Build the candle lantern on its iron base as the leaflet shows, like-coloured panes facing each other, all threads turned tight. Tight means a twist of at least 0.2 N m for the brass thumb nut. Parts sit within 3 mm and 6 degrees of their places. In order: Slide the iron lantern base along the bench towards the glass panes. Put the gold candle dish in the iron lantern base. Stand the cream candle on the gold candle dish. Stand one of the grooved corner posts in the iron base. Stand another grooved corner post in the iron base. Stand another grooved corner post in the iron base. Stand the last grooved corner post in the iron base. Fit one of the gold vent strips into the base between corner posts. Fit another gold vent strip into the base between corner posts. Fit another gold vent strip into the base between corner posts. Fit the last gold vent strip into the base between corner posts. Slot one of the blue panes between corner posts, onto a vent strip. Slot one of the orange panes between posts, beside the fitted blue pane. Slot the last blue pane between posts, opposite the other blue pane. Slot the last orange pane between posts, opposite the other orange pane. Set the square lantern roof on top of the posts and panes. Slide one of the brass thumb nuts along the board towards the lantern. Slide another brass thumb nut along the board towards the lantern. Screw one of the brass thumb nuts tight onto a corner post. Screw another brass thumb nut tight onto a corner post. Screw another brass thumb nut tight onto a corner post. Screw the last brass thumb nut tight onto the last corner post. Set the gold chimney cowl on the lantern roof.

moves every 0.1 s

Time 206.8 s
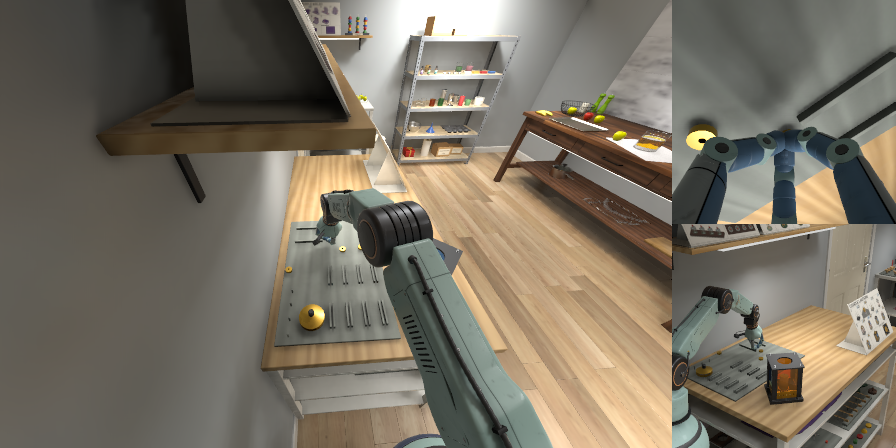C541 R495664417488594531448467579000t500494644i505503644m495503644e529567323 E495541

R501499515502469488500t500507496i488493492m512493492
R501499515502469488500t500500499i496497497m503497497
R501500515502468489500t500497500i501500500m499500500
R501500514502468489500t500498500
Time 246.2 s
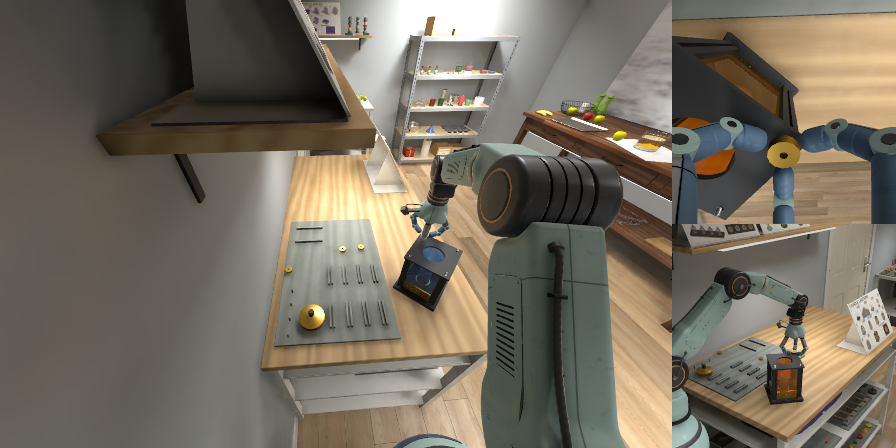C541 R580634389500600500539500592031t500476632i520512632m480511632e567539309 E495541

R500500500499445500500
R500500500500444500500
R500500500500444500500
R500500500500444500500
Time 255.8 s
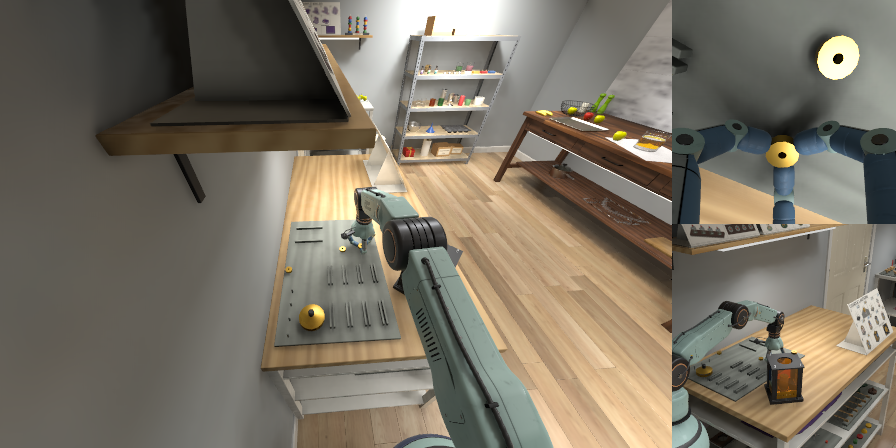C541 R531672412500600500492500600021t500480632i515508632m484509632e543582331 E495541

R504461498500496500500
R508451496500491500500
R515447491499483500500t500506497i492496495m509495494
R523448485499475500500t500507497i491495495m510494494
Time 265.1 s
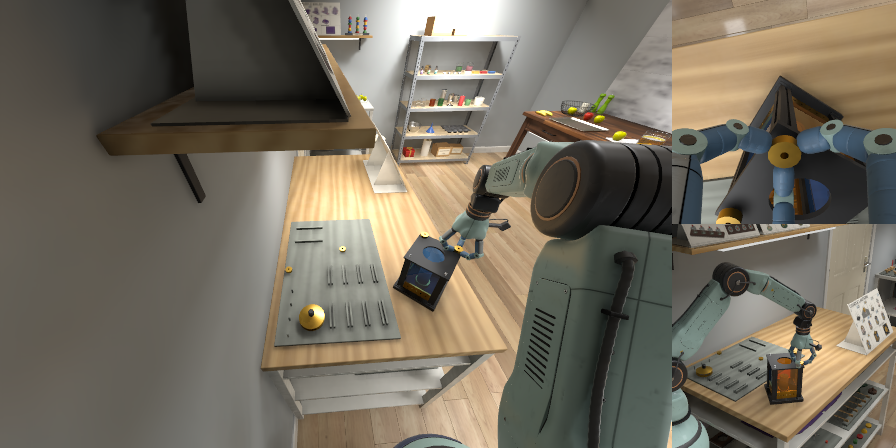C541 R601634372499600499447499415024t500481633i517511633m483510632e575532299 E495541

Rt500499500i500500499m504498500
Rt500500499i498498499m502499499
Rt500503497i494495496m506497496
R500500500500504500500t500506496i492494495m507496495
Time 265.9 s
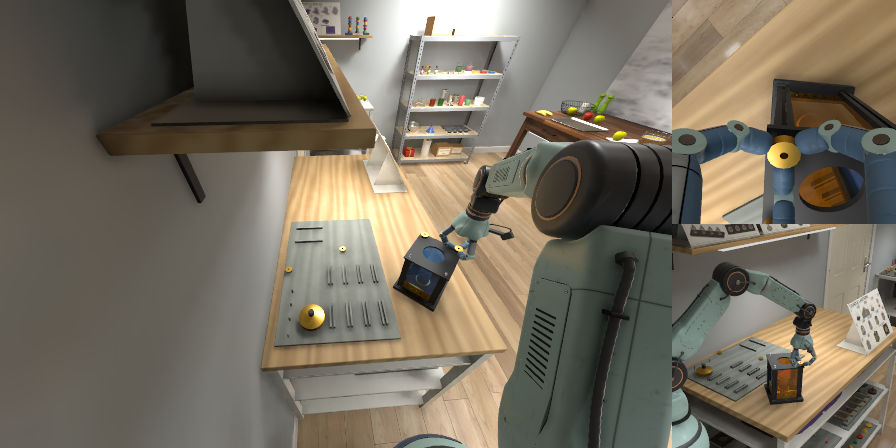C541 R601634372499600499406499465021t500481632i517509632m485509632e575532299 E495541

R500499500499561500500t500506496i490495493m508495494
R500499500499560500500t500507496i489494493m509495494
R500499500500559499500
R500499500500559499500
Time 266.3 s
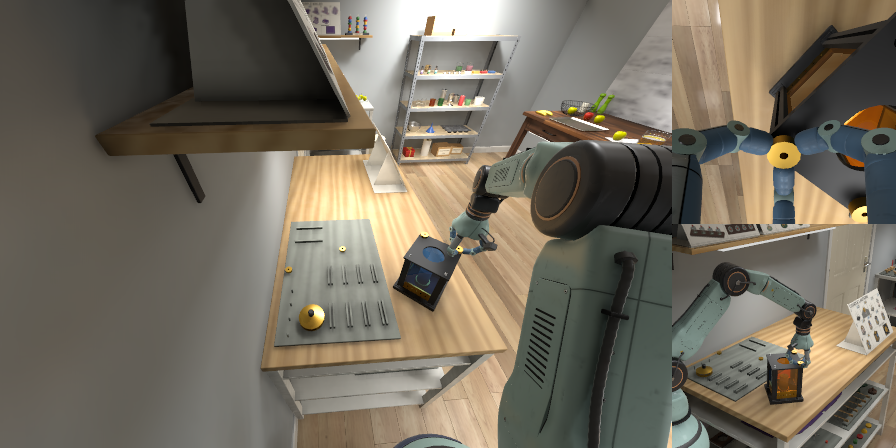C541 R601634372500600499414500551020t500481632i516509632m485509631e575532299 E495541

R500499500500560500500
R500499500500560500500
R499499500500561500500
R499499500500561500500
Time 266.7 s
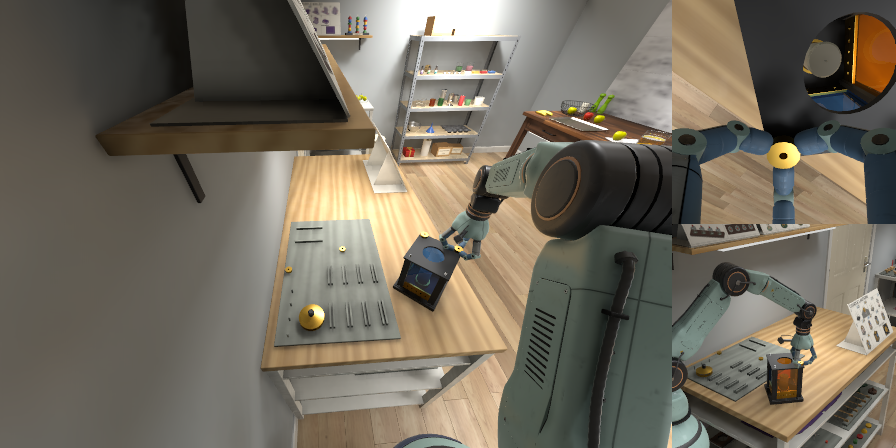C541 R601634372499600499488501599020t500481632i516509632m485508631e575532299 E495541

R499499500500560500500
R499499500499559500500
R499499500499560500500
R499499500500560499500
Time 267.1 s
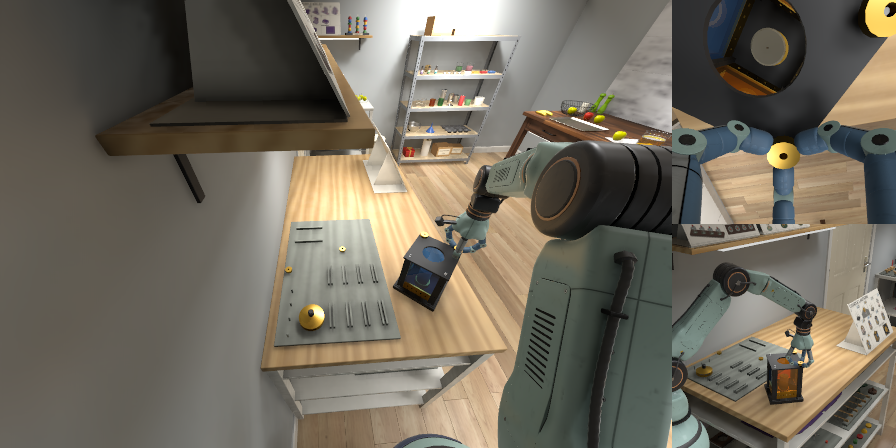C541 R601634372499600499569502572020t500481632i516509632m485508632e575532299 E495541

R499499500500560499500
R499499501500561500500
R499499501500560500500
R499499501500561499500
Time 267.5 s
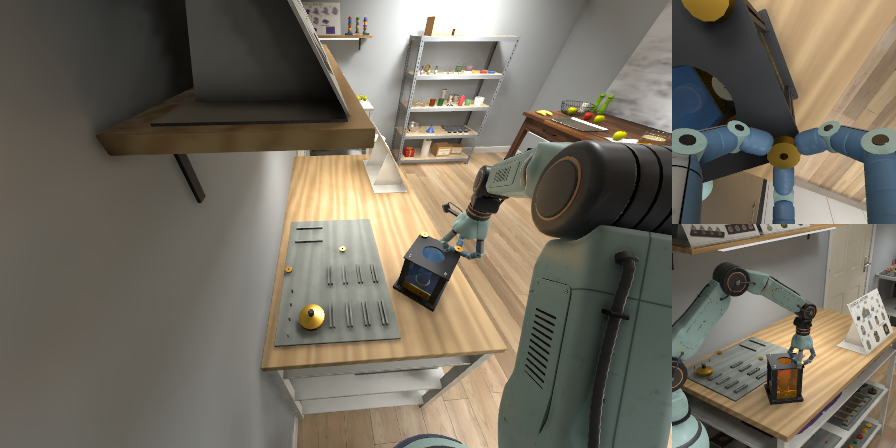C541 R601634372499600499600501490020t500482632i516509632m484509632e575532299 E495541

R499499501500559499500
R499499501500560500500m509494494
R500499501500559500500
R500499501499560499500t500504497i492496495m507495495
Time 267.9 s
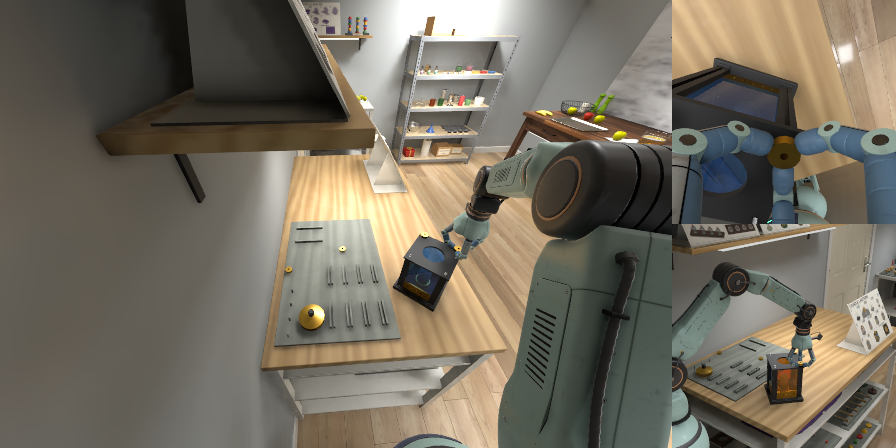C541 R601634372499600499554500416020t500482632i516509632m484508632e575532299 E495541

R500499501499561499500t500502499i497498499m503499499
R500499501500556500500t500499500i501500500m500501500
R500499501500535500500t500497500i503501500m498502500
R500499500500513500500t500496499i503502499m496502499
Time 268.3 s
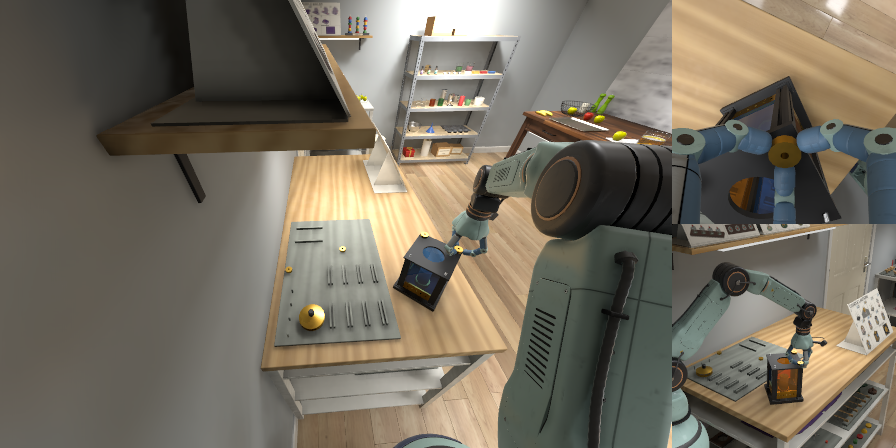C541 R601634372499600499492499400025t500480632i518510633m483511632e575532299 E495541

Rm497501499
R500500500t500498500
R500501500500495500500m499501501
R500500500500475500500t500499501i501500501m499501501
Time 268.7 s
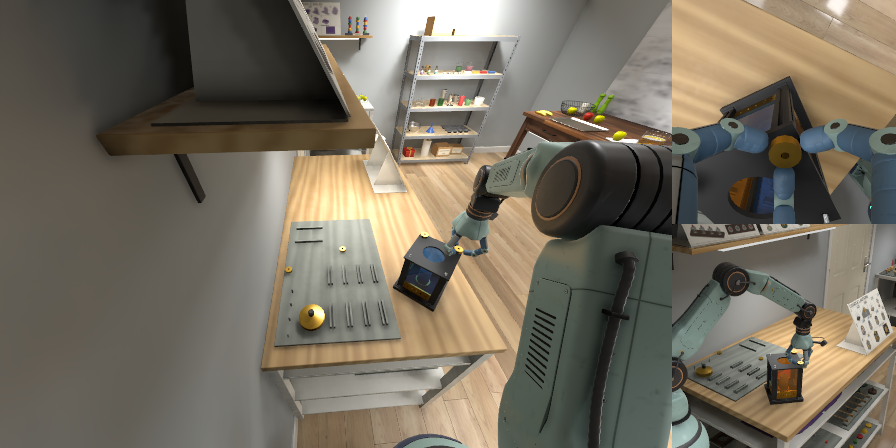C541 R601634372499600499500499400030t500477632i520512632m480512632e575532299 E495541

R500500500500453500500
R500500500500443500500
R500500500500439500500
R500500500500439501500
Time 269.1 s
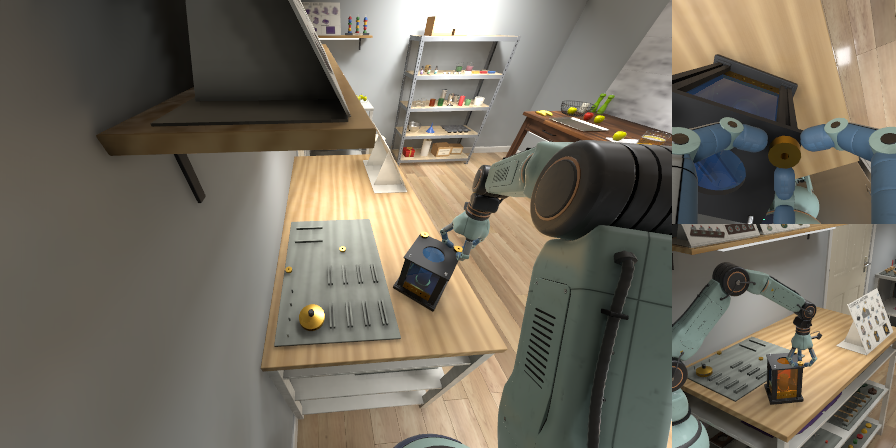C541 R601634372500600499575499434031t500476632i521512633m480512632e575532299 E495541

R500501500500441501500
R500501500501441500500
R500500500501439500500
R500499500500439501500
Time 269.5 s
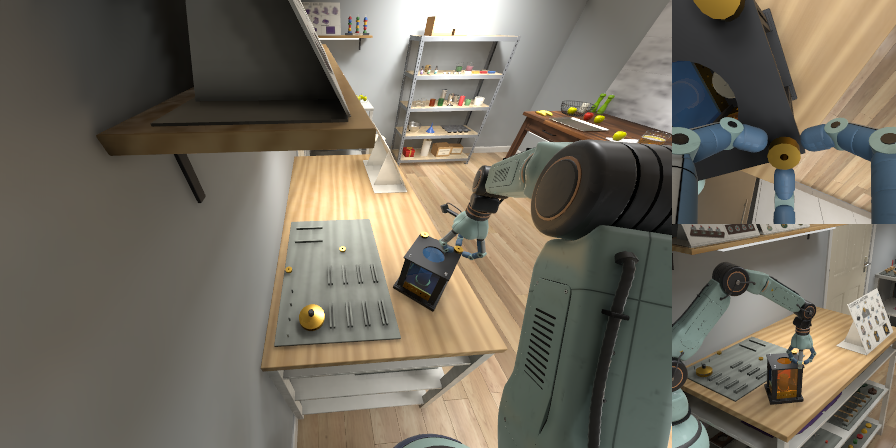C541 R601634372500600499599500517031t500476632i521512633m480512632e575532299 E495541

R500500500500440501500
R500501500500440500500
R500500500500440500500
R500500500500440501500
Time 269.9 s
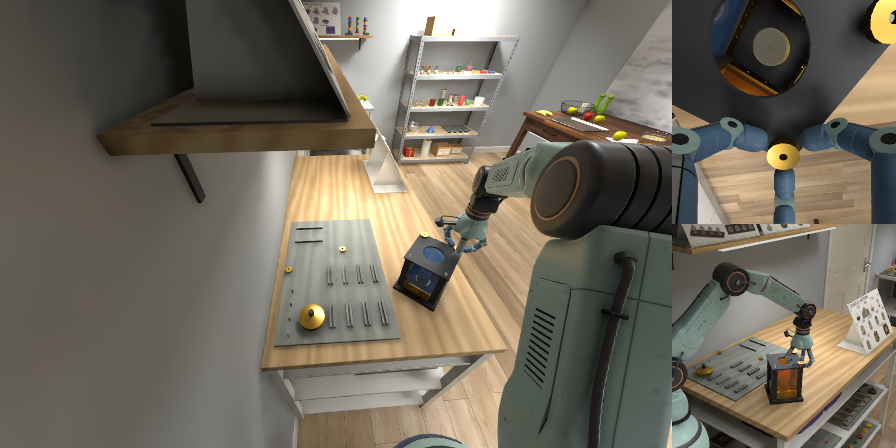C541 R601634372499600499547501588031t500476632i521512633m480512632e575532299 E495541

R500500500500439501500
R500500500500441500500
R500500500500439500500
R500500500500439500500
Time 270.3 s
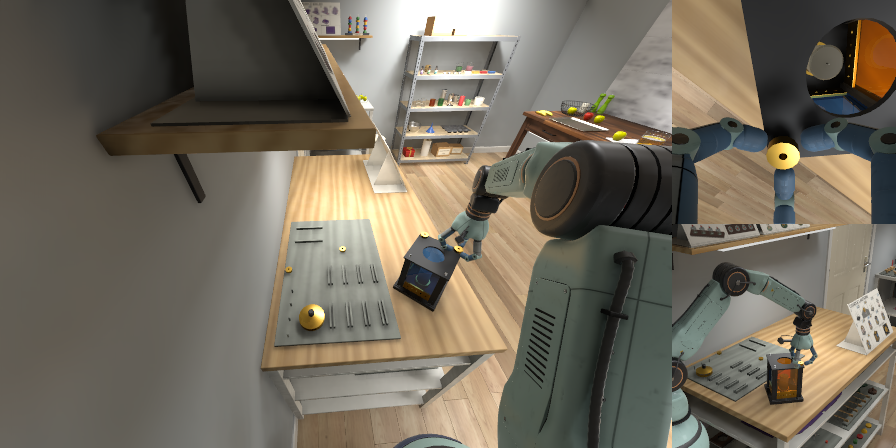C541 R601634372500600499460501592031t500476632i521512633m480512632e575532299 E495541

R500500500500440501500
R500500500500441501500
R500500500501440500500
R500500500501439500500
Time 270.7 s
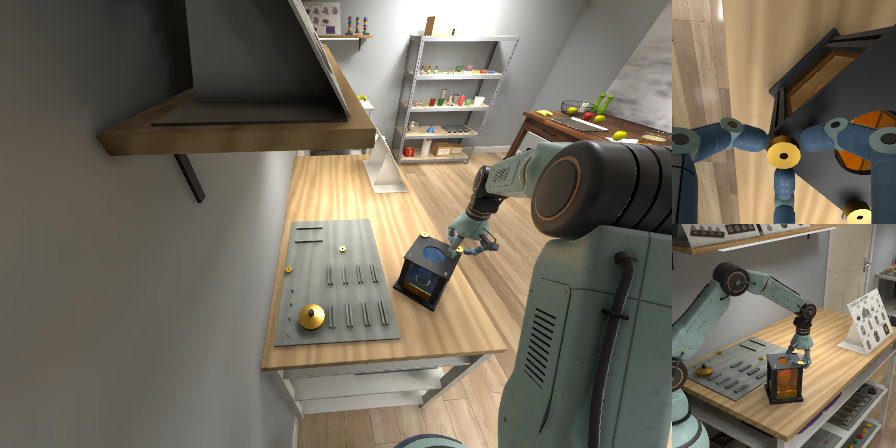C541 R601634372499600499404500527031t500476632i521512633m480512632e575532299 E495541

R500499500500440500500
R500500500500440500500
R500500500500440501500t500505500i495498500m504497500
R500500500500439501500
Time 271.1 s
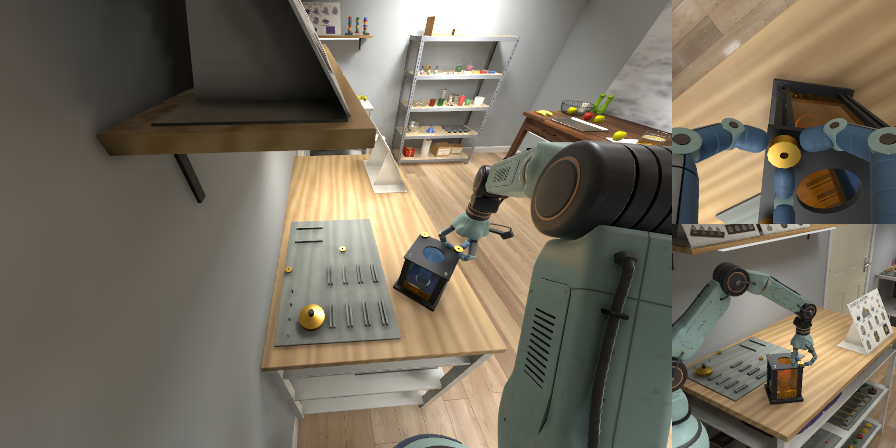C541 R601634372499600499413499451030t500477632i520511633m480512632e575532299 E495541

R500500500501444500500t500505500i495498500m504497500
R500500500501466500500t500503500i498499500m504498500
R500500500500487500500t500500499i498498498m502499499
Rt500503497i494495495m506497496
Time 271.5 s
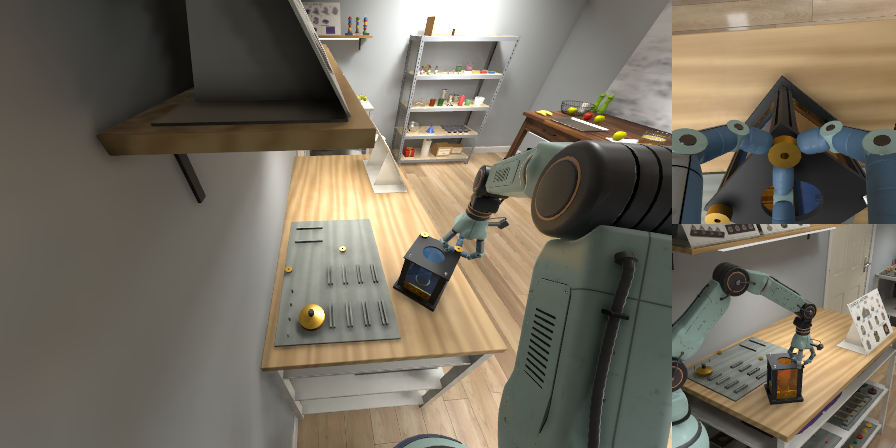C541 R601634372499600499451499413023t500481632i517511633m483509633e575532299 E495541

Rt500504496i492494494m508496494
R500500500500504500500t500504497
R500499500500525500500i493495496m507497496
R500499501500548500500t500503498
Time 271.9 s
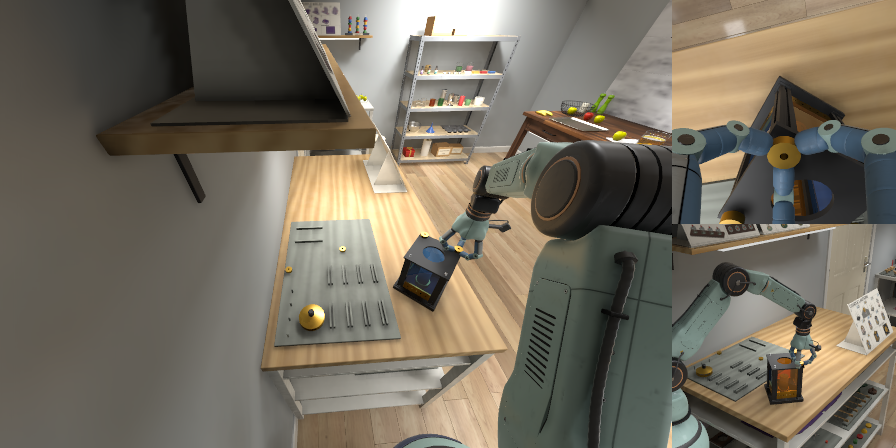C541 R601634372499600499431499428021t500481631i517509632m484509632e575532299 E495541

R500499501500559499500t500504498
R500499500499560499500t500505498i490496495m508496496
R500499500500559500500t500506497i489495493m508495494
R500499500500561500500m509494494
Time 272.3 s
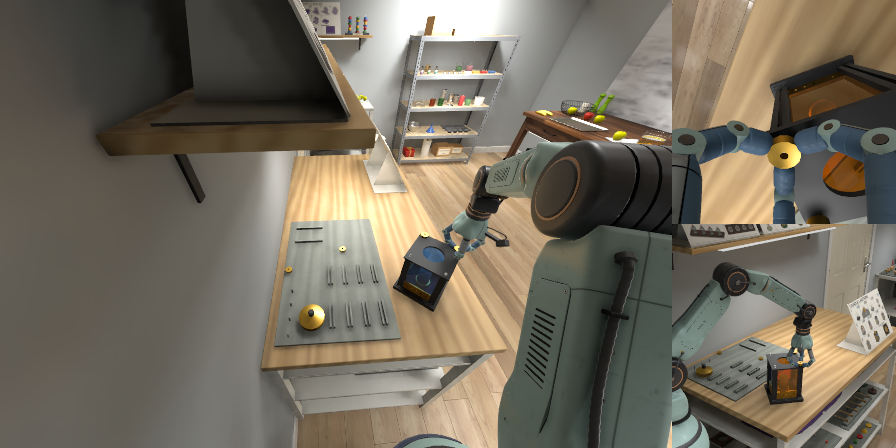C541 R601634372499600499400499509021t500481632i517509632m485509632e575532299 E495541

R500499500500561500500
R500499500499560500500m509495494
R500499500499559500500
R500499500500561499500
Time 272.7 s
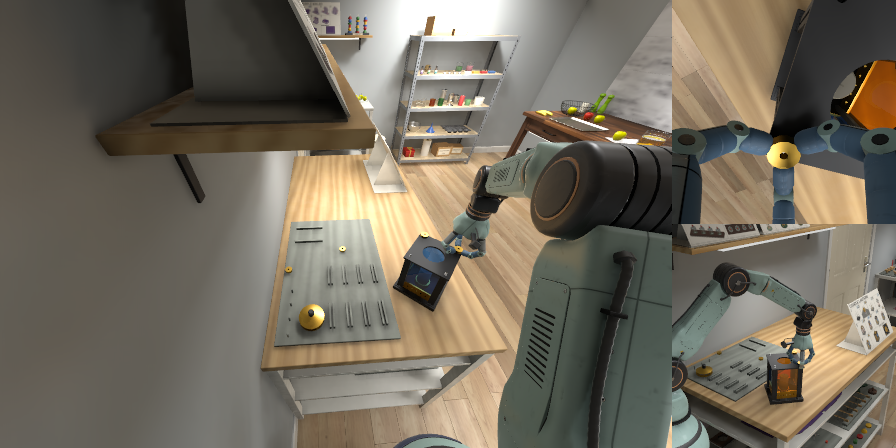C541 R601634372499600499445501584021t500481632i517509632m485508632e575532299 E495541

R499499500500561499500
R499499500500560500500
R499499500500559500500
R499499500500560500500
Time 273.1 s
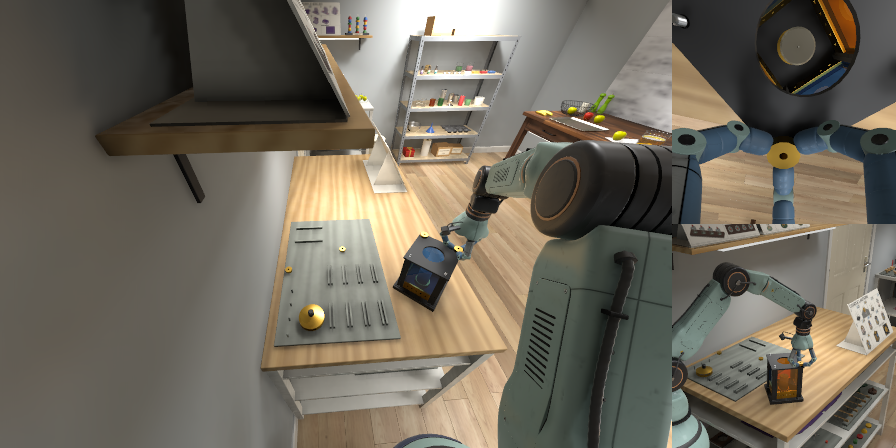C541 R601634372499600499532501595020t500481632i516508632m484508632e575532299 E495541

R499499500500560500500
R499499500500560500500
R499499500500559499500
R499499501499560499500
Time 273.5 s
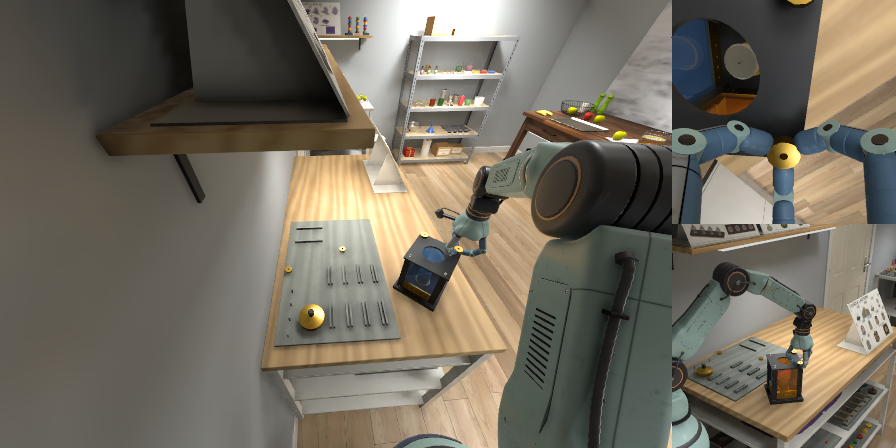C541 R601634372500600499594501534021t500481632i516509632m484509632e575532299 E495541

R499499501500559500500
R499499501500560500500
R499499501500561500500
R500499501500560499500
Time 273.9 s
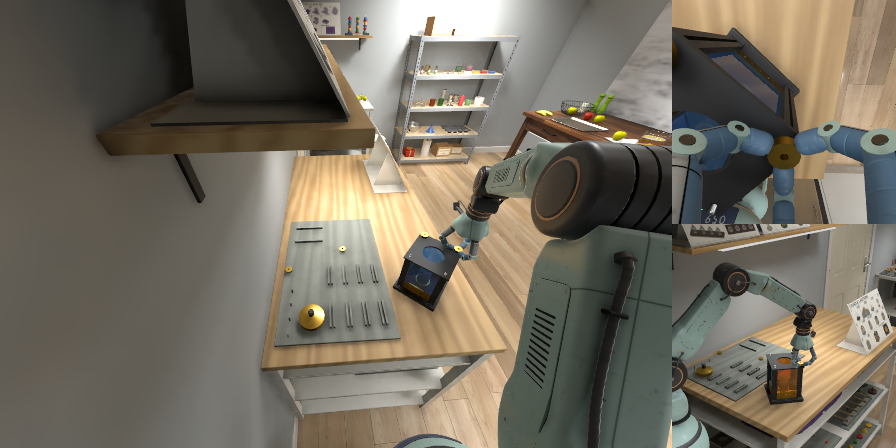C541 R601634372499600499585500447020t500482631i516509632m484509632e575532300 E495541

R500499501500561499500
R500499501500559500500t500504497i492497495m507496495
R500499501500560500500t500501500i497499499m503498499
R500499501499555499500t500499500i501500500m499500500
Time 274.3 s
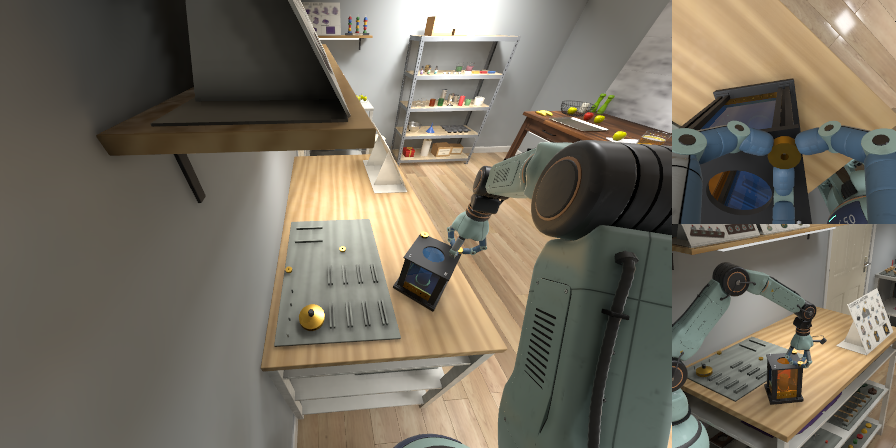C541 R601634372499600499512500401022t500481632i516510633m484509632e575532299 E495541

R500499500499534500500t500497500i503501500m497501500
R500499500500513500500t500496499i503501499m497502499
hold
Rt500498500i501501500m498501500
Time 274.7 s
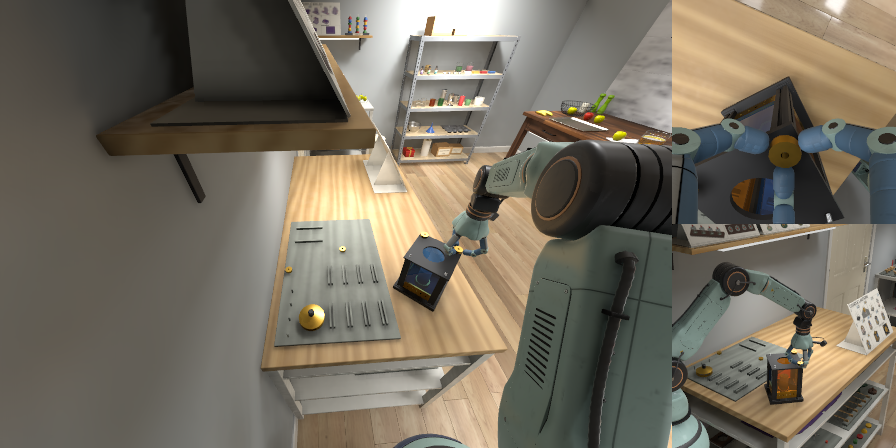C541 R601634372499600499491499400029t500478631i519511632m481511632e575532299 E495541

R500500500500495500500t500499501
R500500500500474500500t500499501i501501500
R500500500500453500500t500499501m499501501
R500500500500443500500
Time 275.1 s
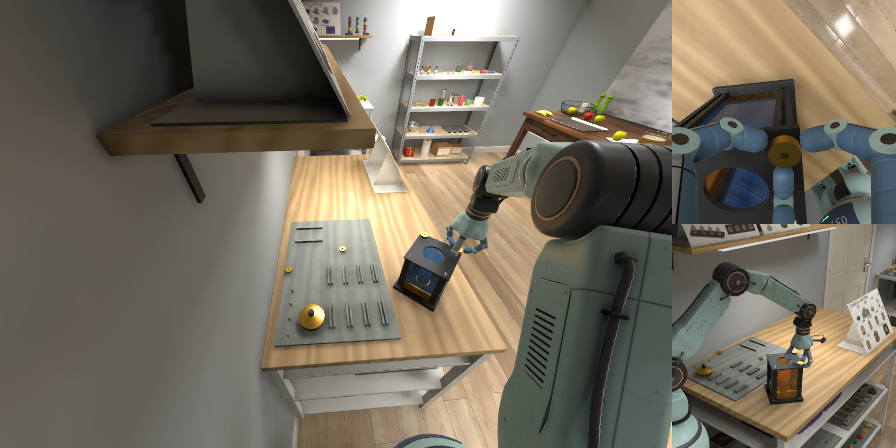C541 R601634372500600499537499407031t500476632i520512632m480511632e575532299 E495541

R500500500500440501500
R500501500500439501500
R500501500500440500500i500500501
R500501500501440500500
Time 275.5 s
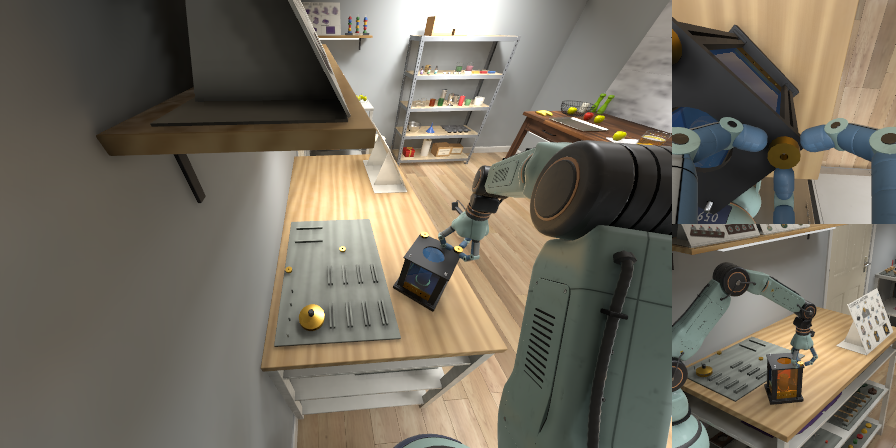C541 R601634372500600499596500472032t500476632i521512632m479512633e575532300 E495541

R500500500501441501500
R500500500500439501500
R500500500500440500500
R500500500500441500500
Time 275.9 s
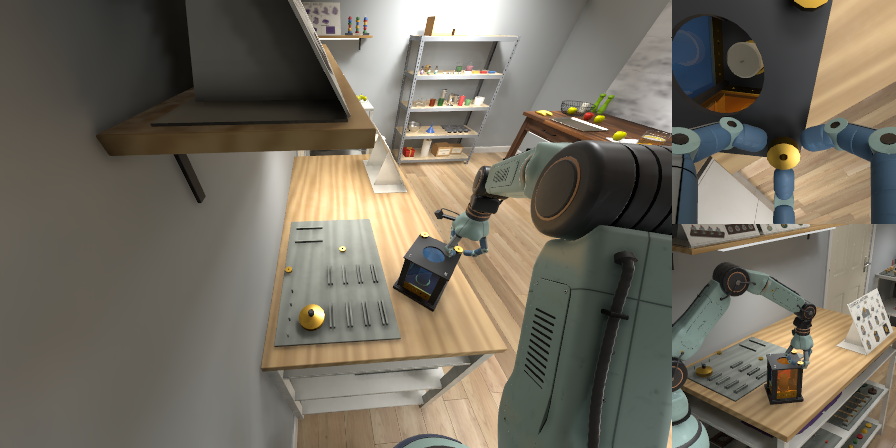C541 R601634372500600499582501558032t500476633i521512633m479512633e575532299 E495541

R500500500500440500500
R500500500500439501500
R500500500500440501500
R500500500500441500500
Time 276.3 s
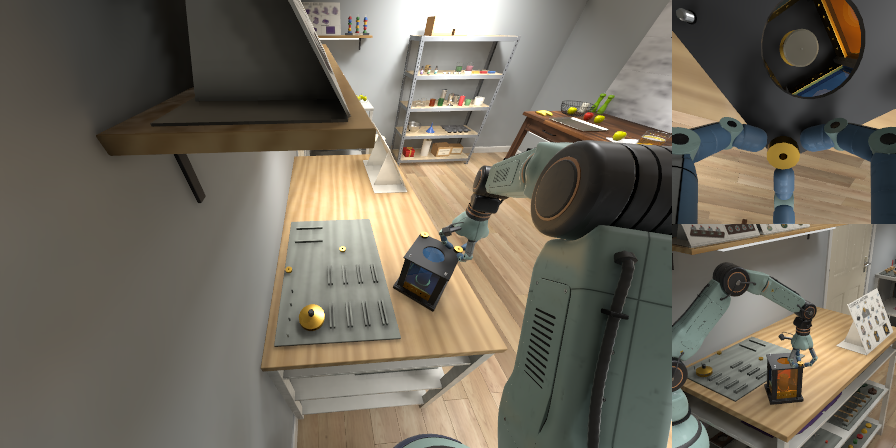C541 R601634372499600499505501600032t500476633i521512633m479512633e575532299 E495541

R500500500500440500500
R500500500500440500500
R500500500500441501500
R500500500500441501500
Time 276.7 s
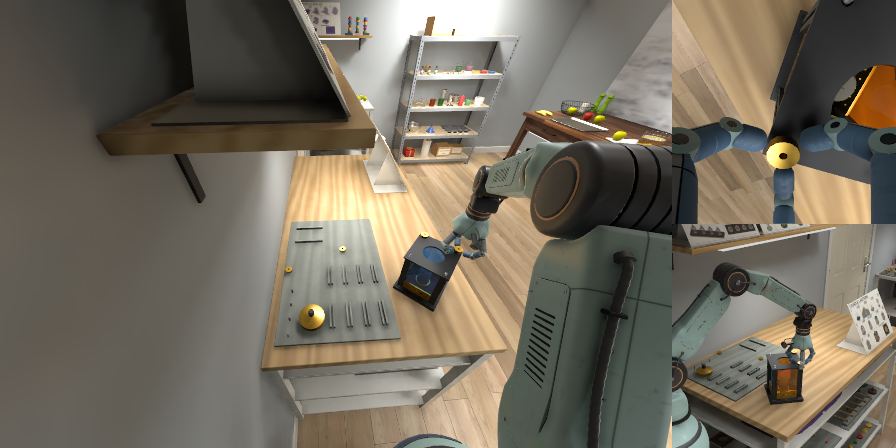C541 R601634372499600499426500567032t500476633i521512633m479512633e575532300 E495541

R500500500501439500500
R500500500501439500500
R500499500500440500500
R500500500500440500500
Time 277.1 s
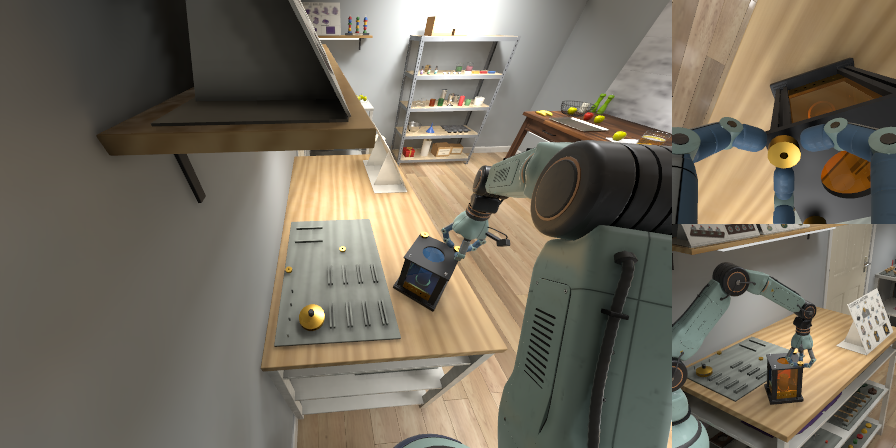C541 R601634372499600499402499483032t500476633i521512633m479512633e575532299 E495541

R500500500500440500500t500505500i495497500m504497500
R500500500500439500500
R500500500500444501500t500505500i495497500m505497500
R500500500500465501500t500503500i499500499m505498500
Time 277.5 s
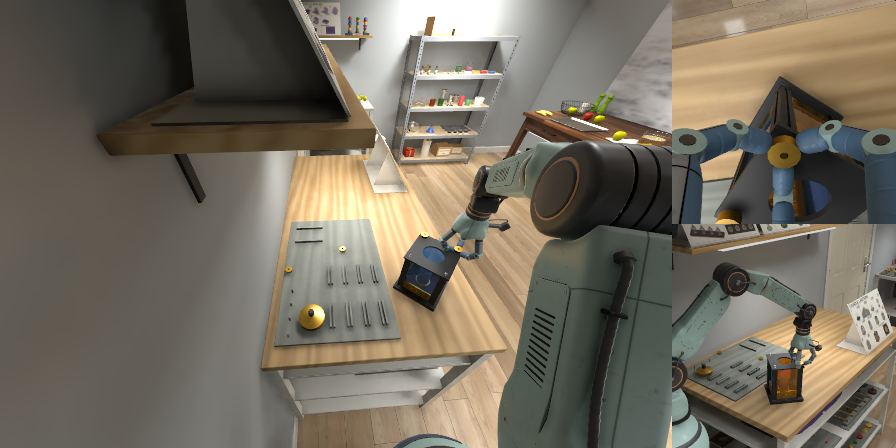C541 R601634372499600499447498415023t500480633i517510634m483509633e575532300 E495541

R500500500500487500500t500499499i498499498m501500499
Rt500502498i494496496m505498497
Rt500504496i491493494m508496494
R500500500501504500500t500505497i492494495
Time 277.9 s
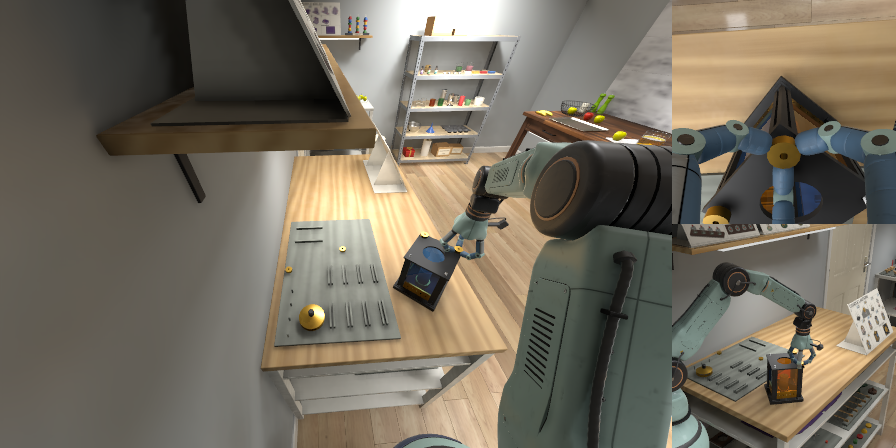C541 R601634372499600499450499413021t500481632i516510632m484509632e575532300 E495541

R500499501500525500500
R500499501500548500500m506497496
R500499501500558500500i492495495m507496496
R500499500500561499500t500505497i490495494m507495495
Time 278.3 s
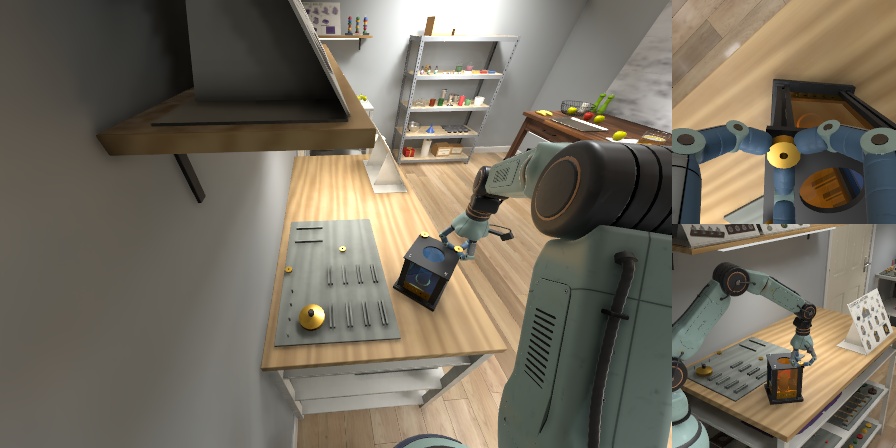C541 R601634372499600499406499465021t500481632i516509632m485509632e575532299 E495541

R500499500499560499500t500506496i489494493m508494494
R500499500500560500500m509494494
R500499500500559500500
R500499500500560500500
